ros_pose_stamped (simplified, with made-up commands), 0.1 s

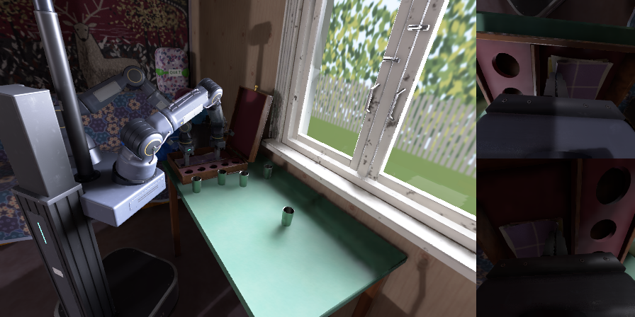R 588 -249 41, 0 0 -100, -64 -77 0, 2. L 444 -131 41, 0 0 -100, 63 77 0, 2. Base. Camera -550 -783 669, 84 30 -45, 36 -93 6
right_pose: {position: {x: 0.5883, y: -0.2490, z: 0.0412}, orientation: {x: 0.941, y: -0.338, z: 0.000, w: 0.001}}
right_gripper: {position: 0.0021}
left_pose: {position: {x: 0.4438, y: -0.1312, z: 0.0406}, orientation: {x: -0.336, y: -0.942, z: -0.001, w: 0.000}}
left_gripper: {position: 0.0018}
base: {forward: 0.0000, left: 0.0000, turn_left: 0.000}

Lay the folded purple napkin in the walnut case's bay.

right_pose: {position: {x: 0.5865, y: -0.2504, z: 0.0400}, orientation: {x: 0.941, y: -0.338, z: 0.000, w: 0.002}}
right_gripper: {position: 0.0052}
left_pose: {position: {x: 0.4419, y: -0.1325, z: 0.0398}, orientation: {x: -0.336, y: -0.942, z: -0.001, w: 0.000}}
left_gripper: {position: 0.0000}
